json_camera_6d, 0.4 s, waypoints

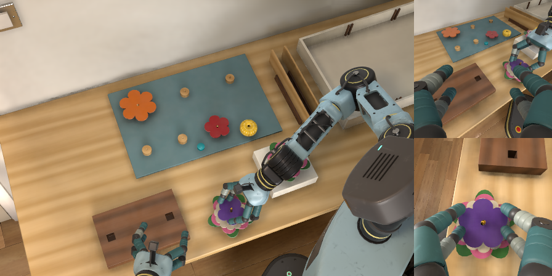R 66 192 1491, -57 59 57, -44 -80 40, 47, tips 19 -31 131, 19 32 131, -19 33 131, -19 -33 131. L -102 233 1303, 17 -52 84, 98 19 -7, 81, tips 19 49 131, 19 -49 131, -19 -49 131, -19 49 131. Base. Camera 1476, 3 -46 -89
{"right": {"position": [0.066, 0.192, 1.491], "rotation": [-0.691, 0.020, -0.722, -0.440, -0.804, 0.399], "gripper": 0.047, "thumb": [0.019, -0.031, 0.131], "index": [0.019, 0.032, 0.131], "middle": [-0.019, 0.033, 0.131], "ring": [-0.019, -0.033, 0.131]}, "left": {"position": [-0.102, 0.233, 1.303], "rotation": [0.124, -0.829, -0.545, 0.978, 0.195, -0.073], "gripper": 0.081, "thumb": [0.019, 0.049, 0.131], "index": [0.019, -0.049, 0.131], "middle": [-0.019, -0.049, 0.131], "ring": [-0.019, 0.049, 0.131]}, "base": [0.000, 0.000, 0.000]}

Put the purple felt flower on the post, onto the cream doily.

{"right": {"position": [0.066, 0.192, 1.492], "rotation": [-0.692, 0.020, -0.722, -0.440, -0.805, 0.399], "gripper": 0.055, "thumb": [0.019, -0.038, 0.131], "index": [0.019, 0.038, 0.131], "middle": [-0.019, 0.017, 0.128], "ring": [-0.019, -0.017, 0.128]}, "left": {"position": [-0.102, 0.232, 1.303], "rotation": [0.124, -0.830, -0.544, 0.978, 0.195, -0.073], "gripper": 0.082, "thumb": [0.019, 0.049, 0.131], "index": [0.019, -0.049, 0.132], "middle": [-0.019, -0.048, 0.132], "ring": [-0.019, 0.049, 0.131]}, "base": [0.000, 0.000, 0.000]}
